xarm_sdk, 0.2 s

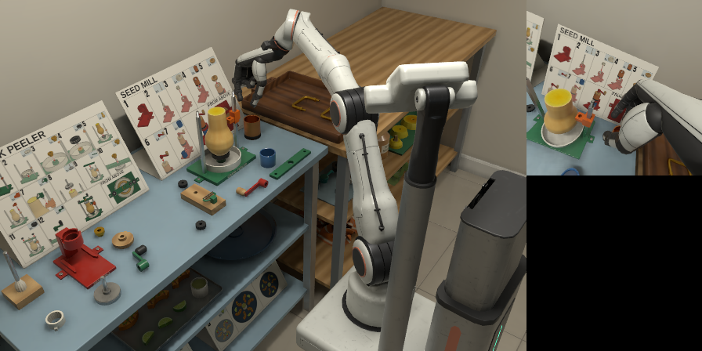R 707 -254 183, 1 27 -96, 100 -3 0, 19, tips 21 38 176, 22 96 178, 9 62 105, -14 57 94, -30 55 85. Base. Camera -325 853 985, 53 -60 -59, -77 -64 -4
arm.set_servo_cartesian([707.4, -253.7, 182.7, 179.9, -15.5, 88.3])
arm.set_gripper_position(121)
arm.move_thumb(21.3, 38.2, 176.5)
arm.move_index(21.9, 95.9, 177.9)
arm.move_middle(9.1, 61.7, 105.4)
arm.move_ring(-13.9, 56.8, 93.5)
arm.move_little(-30.0, 55.4, 84.6)
base.move(0.0, 0.0, 0.0)

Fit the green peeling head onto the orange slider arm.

arm.set_servo_cartesian([696.6, -247.8, 191.7, 179.9, -15.5, 88.3])
arm.set_gripper_position(164)
arm.move_thumb(21.3, 33.2, 176.5)
arm.move_index(20.9, 99.9, 177.9)
arm.move_middle(9.0, 61.9, 105.7)
arm.move_ring(-14.0, 56.4, 92.8)
arm.move_little(-30.4, 55.2, 85.0)
